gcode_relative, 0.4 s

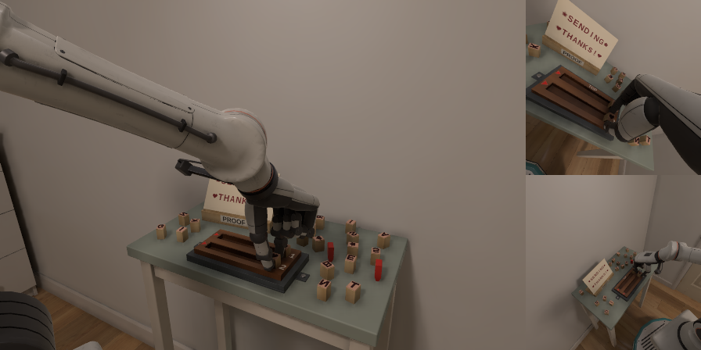R 490 35 872, 2 1 -100, 95 32 2, 9, tips 22 45 177, 22 87 179, 10 64 89, -14 61 80, -31 59 73. Base. Camera 115 -397 1238, 60 73 -33, 77 -64 -3

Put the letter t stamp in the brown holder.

G91 G1 X-1.3 Y-1.0 Z20.3 A0.0 B0.0 C0.0 S18.4
M100 (thumb) -0.2 -8.1 0.1
M100 (index) -1.1 8.3 0.1
M100 (middle) 0.1 -3.3 6.6
M100 (ring) 0.2 -0.4 5.3
M100 (little) 0.1 -2.0 4.7
